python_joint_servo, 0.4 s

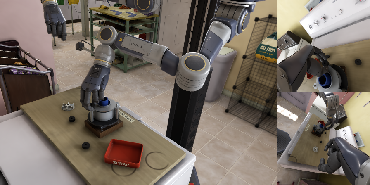R joints 68 93 -84 75 126 -84 -70, 480 -327 273, 0 0 -100, 22 98 0, 16, tips 17 25 107, 17 68 108, 6 43 74, -10 40 66, -22 39 60. L joints 4 66 -75 76 26 -99 90, 556 1 143, 0 -1 -100, -89 -46 0, 18, tips 14 -29 124, 23 -62 125, 6 -62 125, -10 -42 56, -22 -41 51. Torso joints 724. Base. Camera 913 550 567, -64 -59 -49, -71 70 7
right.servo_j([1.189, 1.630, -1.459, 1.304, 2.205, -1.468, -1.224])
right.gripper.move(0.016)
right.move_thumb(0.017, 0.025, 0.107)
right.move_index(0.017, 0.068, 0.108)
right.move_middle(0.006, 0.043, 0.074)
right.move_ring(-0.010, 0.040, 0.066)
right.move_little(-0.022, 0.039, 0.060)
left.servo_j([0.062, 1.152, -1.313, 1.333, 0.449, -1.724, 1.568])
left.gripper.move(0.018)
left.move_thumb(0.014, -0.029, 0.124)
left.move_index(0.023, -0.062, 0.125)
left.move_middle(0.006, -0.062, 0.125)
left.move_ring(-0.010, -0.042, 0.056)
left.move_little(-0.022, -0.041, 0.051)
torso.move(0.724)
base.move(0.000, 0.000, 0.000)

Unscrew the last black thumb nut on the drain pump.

right.servo_j([1.188, 1.632, -1.458, 1.306, 2.206, -1.468, -1.221])
right.move_middle(0.006, 0.043, 0.075)
right.move_ring(-0.011, 0.040, 0.066)
right.move_little(-0.021, 0.039, 0.060)
left.servo_j([-0.191, 1.196, -1.163, 0.965, 0.446, -1.985, 1.988])
left.gripper.move(0.003)
left.move_thumb(0.016, -0.037, 0.122)
left.move_index(0.023, -0.058, 0.124)
left.move_middle(0.006, -0.057, 0.123)
left.move_ring(-0.010, -0.043, 0.055)
left.move_little(-0.021, -0.041, 0.051)
